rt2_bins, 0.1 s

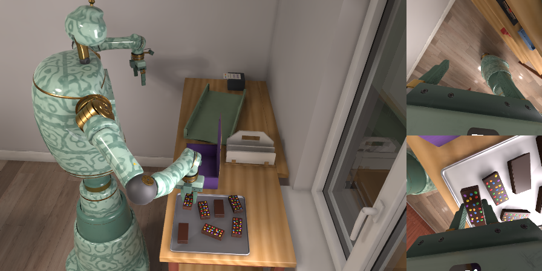R 347 -341 74, 0 0 -100, 89 -46 0, 35. L 303 468 219, 0 0 -100, 17 -98 0, 110. Base. Camera 46 -1289 1129, 28 76 -59, 95 -32 4

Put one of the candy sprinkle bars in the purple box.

0 135 144 134 128 128 108 182 128 128 128 128 128 128 0 128 128 128
